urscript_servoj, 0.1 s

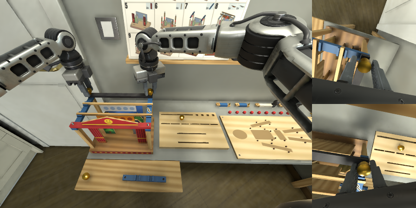R joints 96 11 -103 69 -80 80 -138, 517 -32 245, 0 0 -100, 26 -97 0, 26. L joints 76 34 -69 69 75 -98 118, 554 237 243, 0 0 -100, 100 -6 0, 32. Torso joints 479. Base. Head -7 47. Camera 119 -10 592, 68 -8 -73, -12 -99 0
servoj([1.6699, 0.1923, -1.8052, 1.2104, -1.4032, 1.4031, -2.4101]) # right
rq_move(195) # right
servoj([1.3314, 0.5908, -1.2099, 1.2049, 1.3043, -1.7074, 2.0659]) # left
rq_move(181) # left
set_torso([0.479])
set_base([0.000, 0.000, 0.0000])
set_head([-0.1210, 0.8212])

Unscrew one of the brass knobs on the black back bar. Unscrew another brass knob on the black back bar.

servoj([1.6795, 0.1859, -1.8261, 1.2071, -1.3868, 1.3907, -1.9497]) # right
rq_move(160) # right
servoj([1.3396, 0.5915, -1.2271, 1.2025, 1.3141, -1.6984, 1.6003]) # left
rq_move(160) # left
set_torso([0.480])
set_base([0.000, 0.000, -0.0001])
